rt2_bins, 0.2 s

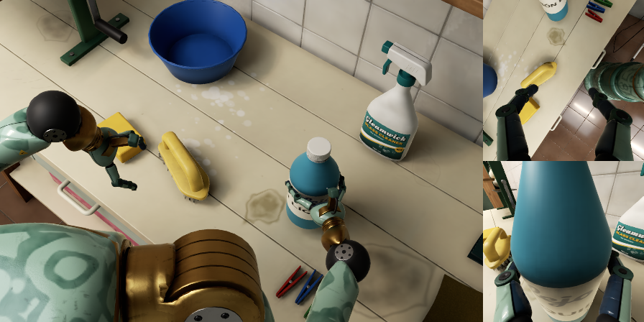R 317 -355 1001, 98 10 -19, 10 -99 0, 77, tips 0 -45 97, 0 43 97. L 311 -64 1109, 8 -47 -88, -94 26 -22, 56, tips 0 33 96, 0 -33 97. Camera -157 -186 1812, 55 -5 -84, -10 -99 -1

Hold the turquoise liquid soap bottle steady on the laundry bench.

0 123 167 128 128 128 161 63 128 128 128 128 128 128 125 110 133 154 121 95 83 128 128 128 128 128 128
